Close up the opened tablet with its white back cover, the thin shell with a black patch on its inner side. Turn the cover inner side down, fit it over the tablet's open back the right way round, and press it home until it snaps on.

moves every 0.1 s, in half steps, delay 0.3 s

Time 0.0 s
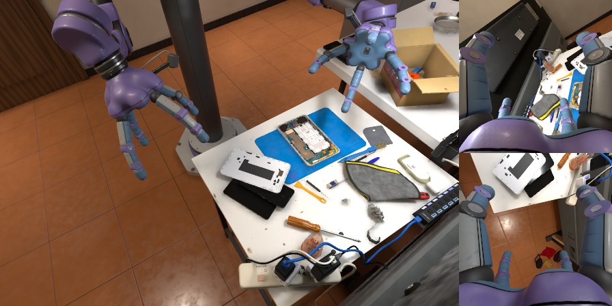C553 R449615349536590476457493410195t500390679i609500679m500609679r391500679 L567611385452507412412499548195t500610679i610500679m500390679r390500679

hold
Li503500499r497500499
Li513500495r487500495
Li523500489r477500489
Li529500483r471500483
Li523500484r477500484
Li513500490r487500490
Li506500495r494500495
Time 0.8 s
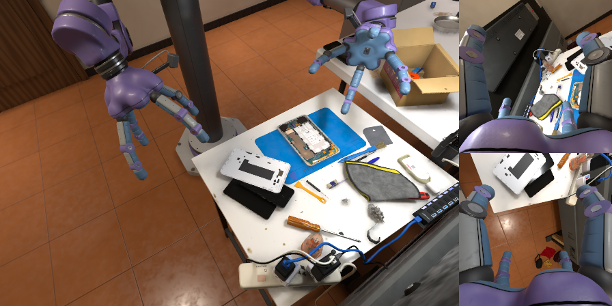C553 R449615349536590476457493410195t500390679i609500679m500609679r391500679 L567611385452507412412499548195t500610679i632500669m500390679r368500669

hold
hold
Ri503500499r497500499
Ri513500494r487500494
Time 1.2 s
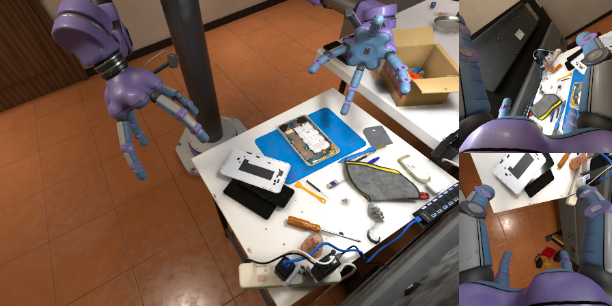C553 R449615349536590476457493410195t500390679i609500679m500609679r391500679 L567611385452507412412499548195t500610679i644500659m500390679r356500659

Ri523500489r477500489
Ri526500486r474500486
Ri521500486r479500486
Ri514500489r486500489
Ri509500493r491500493
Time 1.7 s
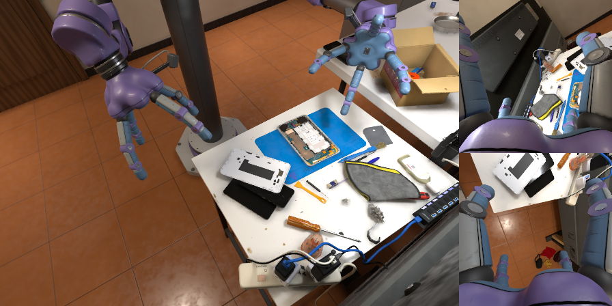C553 R449615349536590476457493410195t500390679i631500669m500609679r369500669 L567611385452507412412499548195t500610679i644500659m500390679r356500659

hold
Rt500501500m500499500
R503498503506500498500t500512500m500488500 L490498495504502499500
R506492510512502492500 L476494487512504495500
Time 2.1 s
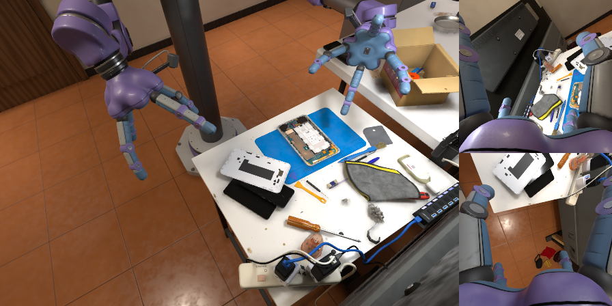C553 R449615349536590476457493410195t500390679i646500657m500609679r354500657 L567611385452507412412499548195t500610679i644500659m500390679r356500659

R510486515521502488500t500510500m500489500 L455486475519508489500
R514482522530504485500t500506499m500490499 L439482465528510484500
R516480525535504483500t500505500m500489500 L431484462533508483500
R515478527537504482500t500506500m500489500 L429490463535506483500
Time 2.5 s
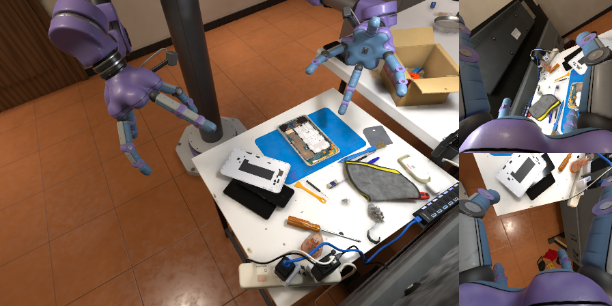C553 R451613352542590485455505411173t500403679i645500659m500596679r355500659 L560610382449518416414499551195t500610679i645500659m500390679r355500659

R515476527537502482500t500507500m500488500 L429496463537506485500
R515476527538502483500t500508500m500489500 L429500460535504486500
R513474528538502483500t500508500m500489500 L429508463535502486500
R512472529538502486500t500508500m500488500 L429514466538502486500
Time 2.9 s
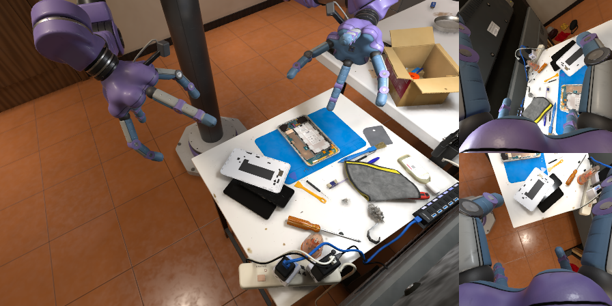C553 R454608357551586503455530416153t500410679i645500659m500583679r355500659 L547609375449541424416496554195t500610679i645500659m500390679r355500659

R511472528538502486500t500508500m500488500 L430522467538500486500
R511472528538502486500t500508500m500488500 L432534469537500485500
R509476526535500489500t500508500m500488500 L435550473537500485500
R507480520528498492500t500508500m500488500 L438566477536498487500
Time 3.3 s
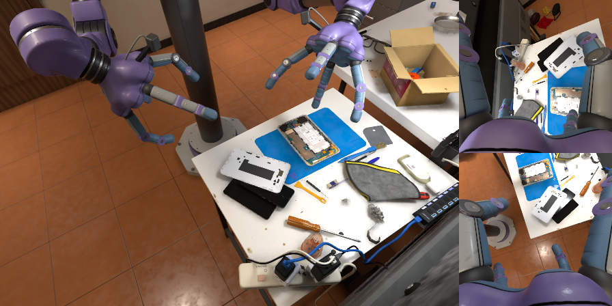C553 R458602365561574527459559431126t500422679i645500659m500567679r355500659 L530614368455567441416490553195t500610679i645500659m500390679r355500659

R506486513519498494500t500511500m500488500 L442582481534498487500
R502490509513498497500t500512500m500487500 L445592484534498487500
R501494504t500512500m500487500 L454584486528498489500
R501498502t500512500m500487500 L465568490521498490500
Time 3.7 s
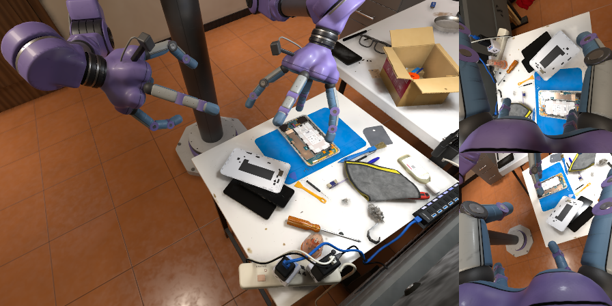C553 R459598369565566539462572442104t500432679i645500659m500555679r355500659 L519627364462582457414486549195t500610679i645500659m500390679r355500659

R501500502502500499500t500512500m500487500 L478548495512500492500
R500500500t500512500m500489500 L486532496507500496500
Rt500512500m500494500 L493518498503500497500
Rt500512500m500496500 L496508498502498499500
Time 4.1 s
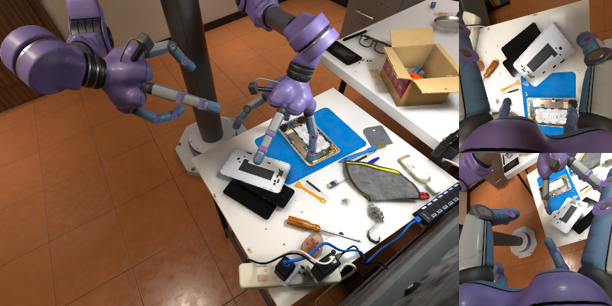C553 R459597370565564542463574444068t500450679i645500659m500538679r355500659 L511643363468591472413484546195t500610679i645500659m500390679r355500659

Rt500513500
Rt500505498i500500499m500490496r500500499
Rt500518491i497500502m500471485r503500502
Rt500502500i503500497m500501500r497500497
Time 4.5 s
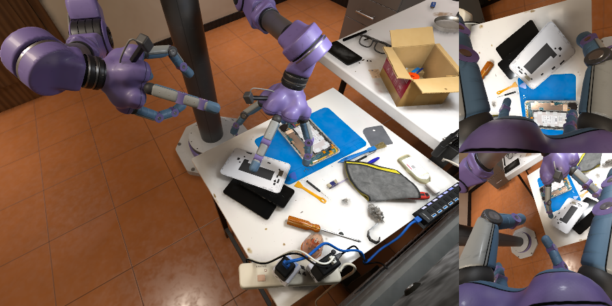C553 R459597370565564542463574444047t500465679i645500659m500532679r355500659 L510645362469591473412484545195t500610679i645500659m500390679r355500659

Rt500499503i505500496r495500496
Ri508500493r492500493
Ri504500496r496500496
Ri501500499r499500499 L497508497505500496500
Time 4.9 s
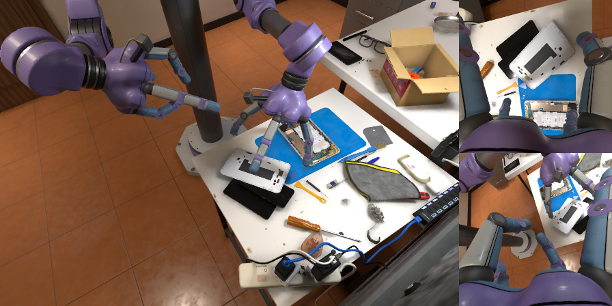C553 R459597370565564542463574444039t500469678i644500660m500528677r356500660 L510645362469591473412484545195t500610679i645500659m500390679r355500659

L492518494512498492500
L482528489518498487500
L477536485523498483500
L471540488524498479500
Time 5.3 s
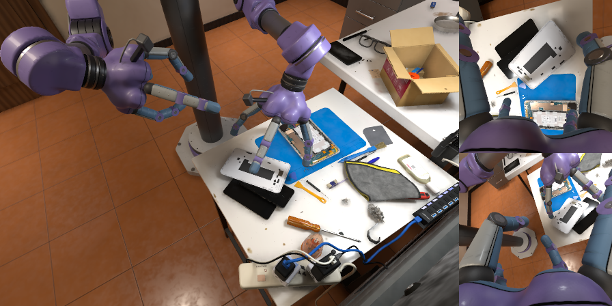C553 R459597370565564542463574444044t500468679i646500657m500531679r354500657 L510647362472593476412484544195t500610679i645500659m500390679r355500659

L469540492523498475500
L468540496518500474500
L471540496512504477500
L478542495503504485500
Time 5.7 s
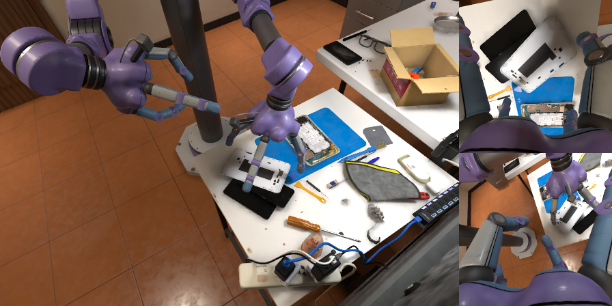C553 R459597370565564542463574444044t500468679i646500657m500531679r354500657 L505655360485599493409490541195t500610679i645500659m500390679r355500659

L485540492494504492500
L494536492492502499500
L496526493493500501500
L498516494494500502500
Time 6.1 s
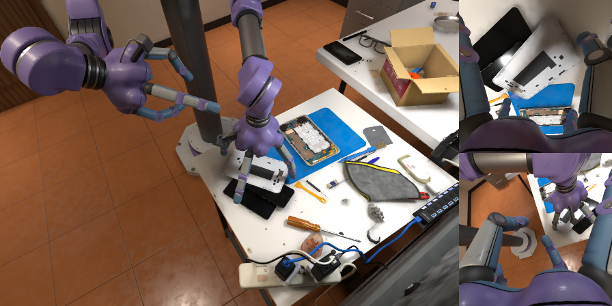C553 R459597370565564542463574444044t500468679i646500657m500531679r354500657 L500664360497600496410499543195t500610679i645500659m500390679r355500659

L499510498
L502504499
hold
L500502500
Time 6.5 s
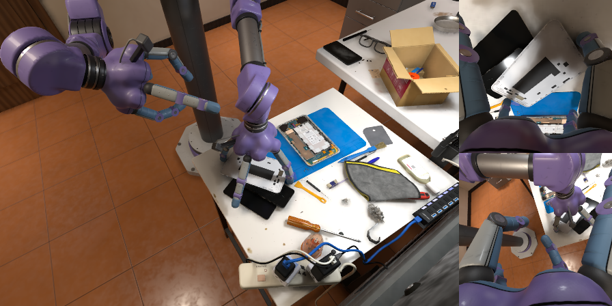C553 R459597370565564542463574444044t500468679i646500657m500531679r354500657 L500668359496600493410500543195t500610679i645500659m500390679r355500659

hold
hold
L500500500
L500498500499500498500
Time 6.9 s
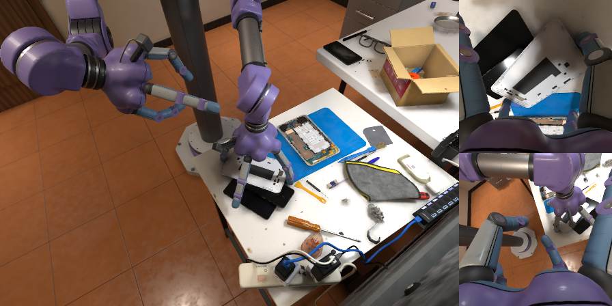C553 R459597370565564542463574444044t500468679i646500657m500531679r354500657 L500668358496600492410500543195t500610679i645500659m500390679r355500659

L499498498
hold
L499498498
hold
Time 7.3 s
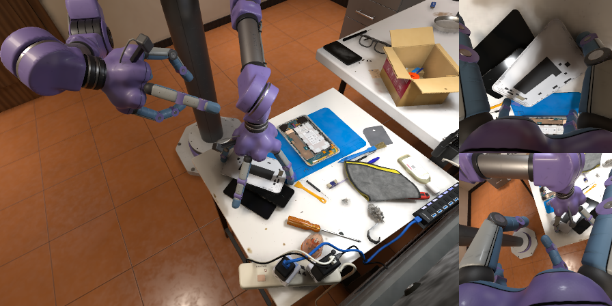C553 R459597370565564542463574444044t500468679i646500657m500531679r354500657 L500668358497600492410501543195t500610679i645500659m500390679r355500659

hold
Lt500494500m500506500
Lt500488500m500512500
Lt500493501m500503501
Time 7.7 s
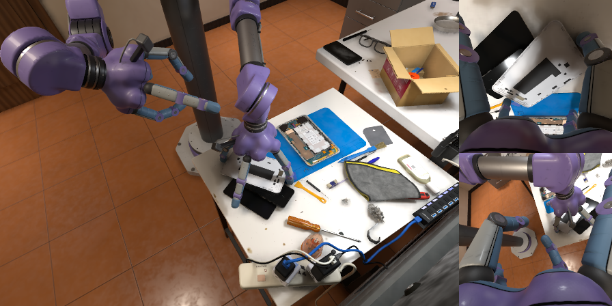C553 R459597370565564542463574444044t500468679i646500657m500531679r354500657 L499668358497600492410501543195t500608679i645500659m500392679r355500659

Lt500498502i500500499m500505503r500500499
Lt500495503i496500503m500514505r504500503
Lt500492503i492500506m500520505r508500506
L500500500t500491502i493500506m500517504r507500506
L501492502t500489502i495500503r505500503
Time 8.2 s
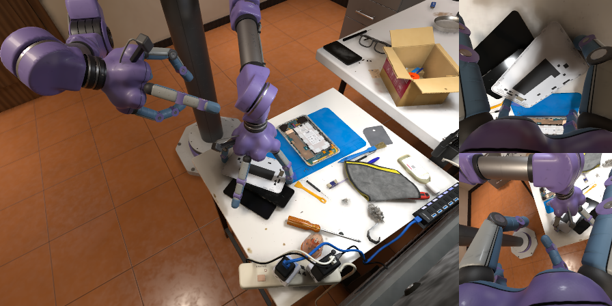C553 R459597370565564542463574444044t500468679i646500657m500531679r354500657 L499668358497600492410501543190t500604680i643500661m500394679r357500661

L504480502503500500500i498500502r502500502
L510462499506502500500i497500502r503500502
L519444497505504503500i493500504m500516503r507500504
L527444504501510507500
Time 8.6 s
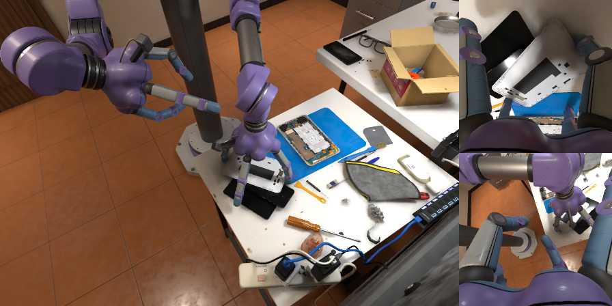C553 R459597370565564542463574444044t500468679i646500657m500531679r354500657 L500666358497600492410500543188t500604680i631500669m500396680r369500669

L532452510493516511500
L534456513492518512500i495500502r505500502
L535458520488522513500i495500502r505500502
L540460529483524514500i495500502r505500502
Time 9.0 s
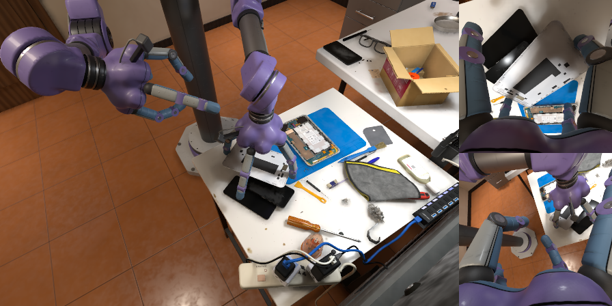C553 R459597370565564542463574444044t500468679i646500657m500531679r354500657 L505655359492599492413497549188t500604679i624500673m500397680r376500673

L539466540479528512500i495500502r505500502
L538464544478530511500
L530466548478530508500
L527464548478530505500
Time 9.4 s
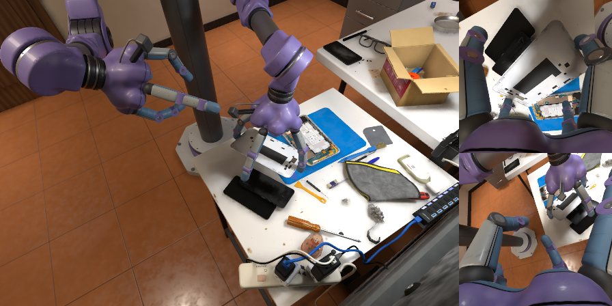C553 R459597370565563542463574444044t500468679i646500657m500531679r354500657 L511647363482597485422495562188t500605679i619500675m500397680r381500675

L525466547477530504500
L519464547477530504500
R508498501501502502500 L515464548479532503500
R520496502503504503500 L510464546480532501500
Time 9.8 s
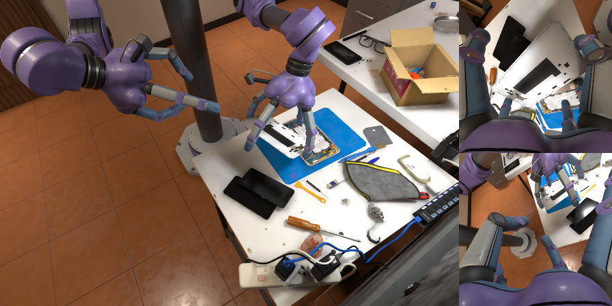C553 R459597370565563542463574444044t500468679i646500657m500531679r354500657 L517639372473593473437504578188t500604680i616500677m500397680r384500677

R542492503507508505500 L505464543480532501500
R562488505509510508500 L498462541479532503500
R575490507512512508500 L491460539480534501500
R579492509512514508500 L483458538481532503500
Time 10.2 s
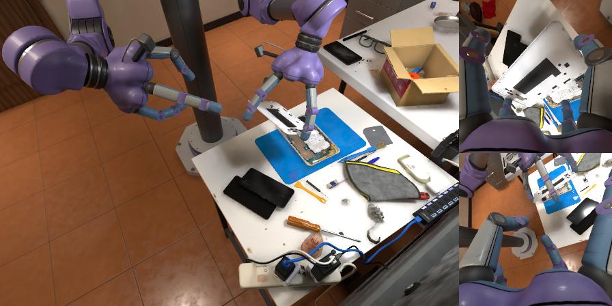C553 R464596370565564541460575447044t500468679i646500657m500531679r354500657 L520630383464587465459519589188t500604679i616500677m500397680r384500677

R577498513512514508500 L473460530484528503500
R575502517509512508500 L467466523488522502500
R560508515507508505500 L468476512493514501500
R539512512 L474484506497506503500
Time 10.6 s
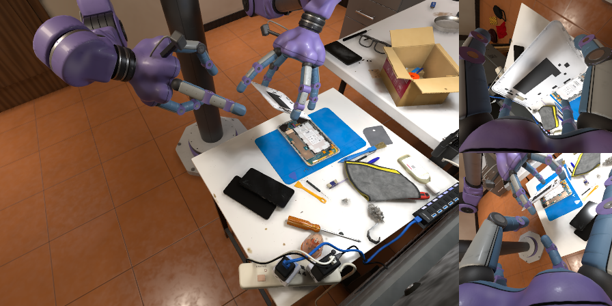C553 R480595372565564541451577458044t500468679i646500657m500531679r354500657 L517621391456581462479532592188t500604679i616500677m500397680r384500677

R521512509500502500500 L483492501
R510506505
R503502503 L497500500
hold
